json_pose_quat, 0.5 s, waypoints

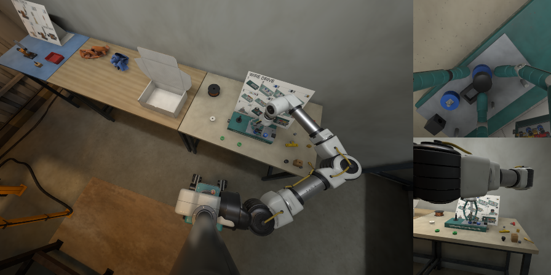R 552 -258 80, 1 0 -100, 99 15 1, 38, tips 0 -25 199, 22 13 200, -22 13 199. Base. Camera 105 -10 955, 35 9 -93, 21 -98 -1
{"arm": {"position": [0.552, -0.258, 0.080], "rotation": [0.002, 0.652, 0.758, 0.004], "gripper": 0.038, "thumb": [0.000, -0.025, 0.199], "index": [0.022, 0.013, 0.200], "middle": [-0.022, 0.013, 0.199]}, "base": [0.000, 0.000, 0.000]}

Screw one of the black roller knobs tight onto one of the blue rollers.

{"arm": {"rotation": [0.000, 0.570, 0.822, 0.004], "gripper": 0.037, "index": [0.022, 0.013, 0.199]}, "base": [-0.001, 0.000, 0.001]}
